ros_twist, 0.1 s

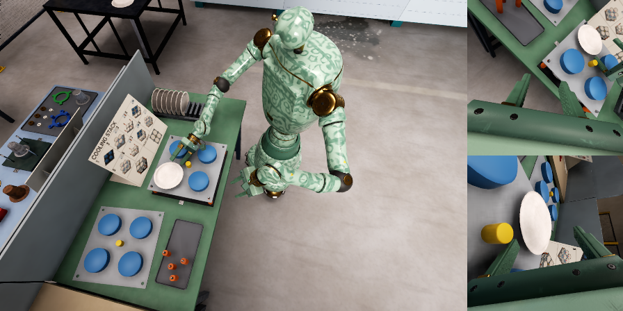R 713 5 133, 87 36 -34, 32 13 94, 95. L 543 319 241, 59 -28 -76, -16 -96 23, 50. Base. Camera 692 614 1127, -21 -44 -87, -88 47 -2

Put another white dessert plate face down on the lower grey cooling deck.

right_twist: {linear: {x: -0.052, y: -0.028, z: 0.023}, angular: {x: 0.00, y: 0.00, z: 0.00}}
right_gripper: {position: 0.095}
left_twist: {linear: {x: 0.000, y: 0.000, z: 0.000}, angular: {x: 0.00, y: 0.00, z: 0.00}}
left_gripper: {position: 0.050}
cmd_vel: {linear: {x: 0.000, y: 0.000}, angular: {z: 0.00}}
